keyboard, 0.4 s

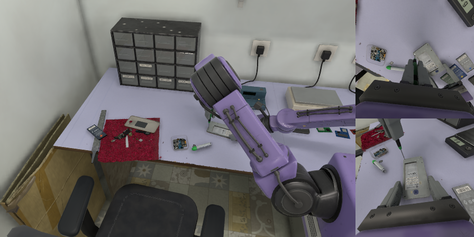R 241 736 739, -77 56 31, 37 0 93, 68. L 131 660 756, 0 100 0, 95 0 32, 13. Camera 756, 0 67 74, 100 0 0

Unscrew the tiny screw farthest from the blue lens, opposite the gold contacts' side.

R> x9 L> s1 q50 x12
